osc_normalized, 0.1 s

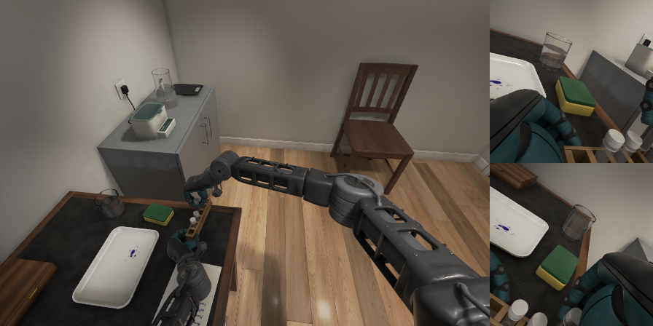R 692 -289 90, 3 3 -100, 84 53 4, 7, tips 15 36 124, 24 57 125, 6 58 125, -10 42 59. L 645 -212 22, 43 -71 -56, -85 -52 0, 26, tips 15 -25 124, 24 -66 125, 7 -67 125, -10 -42 57. Base. Camera 219 -59 731, 53 -52 -67, -71 -71 0

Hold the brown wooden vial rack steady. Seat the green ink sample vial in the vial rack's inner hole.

[-0.004, -0.007, -0.027, 0.027, 0.011, -0.001, 1.00, 0.000, 0.000, 0.000, 0.000, 0.000, 0.000, 0.001, -0.007, 0.001, 0.000, 0.000, 0.000, 0.000, 0.000, 0.000, 0.000, 0.000, 0.000, 0.76, 0.000, 0.000, 0.000, 0.000, 0.000, 0.000, 0.000, 0.000, 0.000, 0.000, 0.000, 0.000, 0.000, 0.000, 0.000]
